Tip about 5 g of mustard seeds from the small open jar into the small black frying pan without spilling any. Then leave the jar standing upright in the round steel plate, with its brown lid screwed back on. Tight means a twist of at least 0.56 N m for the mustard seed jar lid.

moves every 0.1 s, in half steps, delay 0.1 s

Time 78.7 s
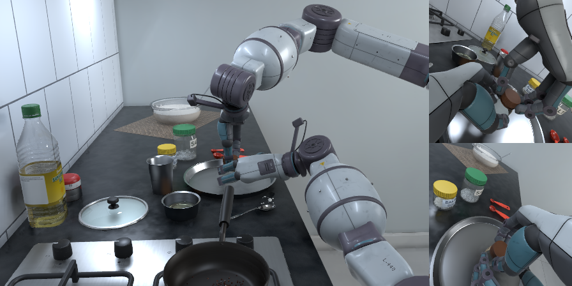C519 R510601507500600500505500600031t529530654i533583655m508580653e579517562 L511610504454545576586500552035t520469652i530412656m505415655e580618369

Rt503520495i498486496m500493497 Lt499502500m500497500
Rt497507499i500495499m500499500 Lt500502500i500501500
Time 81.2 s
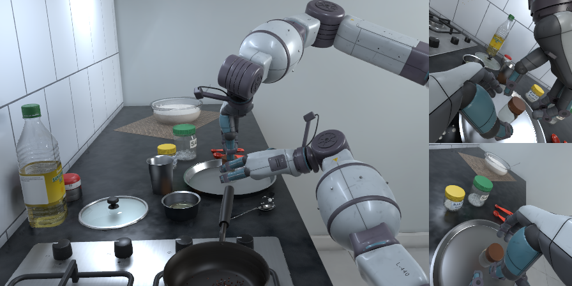C519 R510591507500600500501500600065t521516653i534601655m509600655e581513563 L518600491453545576585500553079t521491653i530392655m506392655e581615358

R500410500t500492500i500508500m500508500 L528454456e505478462
R500418500i500505500 L519468470e504484474
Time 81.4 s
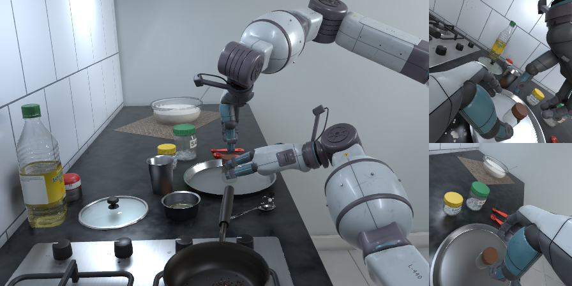C519 R510582507500600500501500600076t521510653i534606655m509606655e583509563 L522595486453545576585500553079t521492653i530392655m506392655e582612354

R500438500 L508486486
R500460500
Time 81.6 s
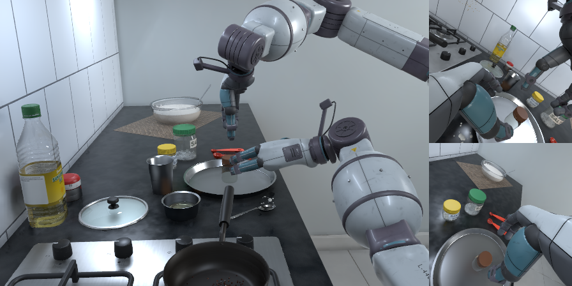C519 R510575507500600500501500600080t521508653i534608655m509608655e585506563 L523593484453545576585500553079t521492653i530392655m506392655e582612352

R500482500
hold
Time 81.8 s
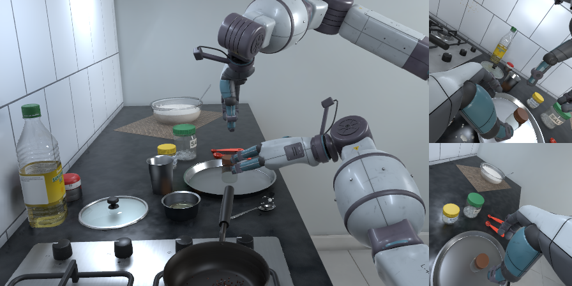C519 R510572507500600500501500600080t521508653i534608655m509608655e585505562 L523593484453545576585500553079t521492653i530392655m506392655e582612352

R500500500
hold
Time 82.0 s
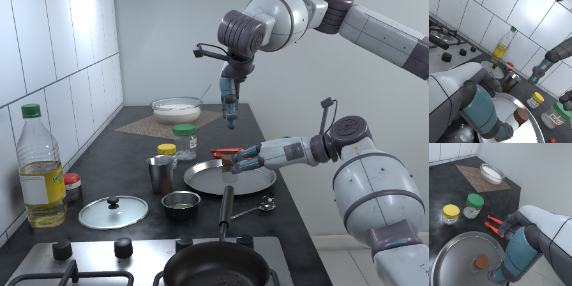C519 R510572507500600500501500600080t521508653i534608655m509608655e585505562 L523593484453545576585500553079t521492653i530392655m506392655e582612352

hold
hold
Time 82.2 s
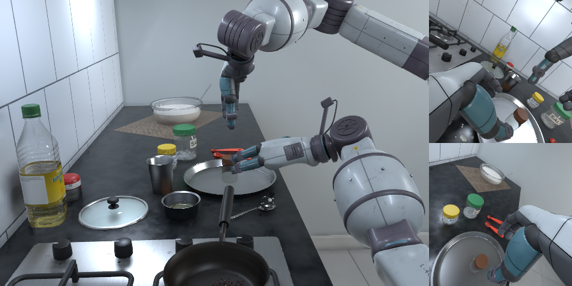C519 R510572507500600500501500600080t521508653i534608655m509608655e585505562 L523593484453545576585500553079t521492653i530392655m506392655e582612352

hold
hold
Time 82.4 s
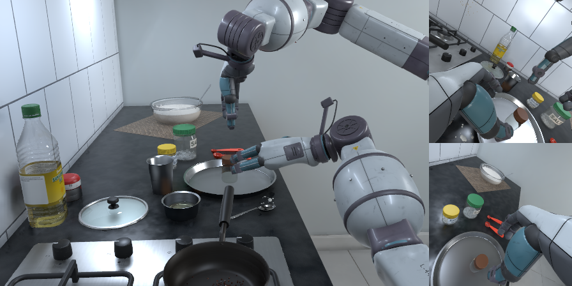C519 R510572507500600500501500600080t521508653i534608655m509608655e585505562 L523593484453545576585500553079t521492653i530392655m506392655e582612352

hold
hold
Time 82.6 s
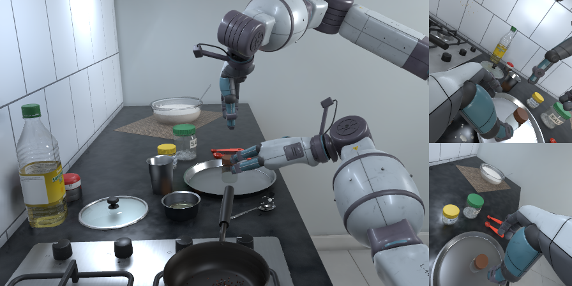C519 R510572507500600500501500600080t521508653i534608655m509608655e585505562 L523593484453545576585500553079t521492653i530392655m506392655e582612352

done
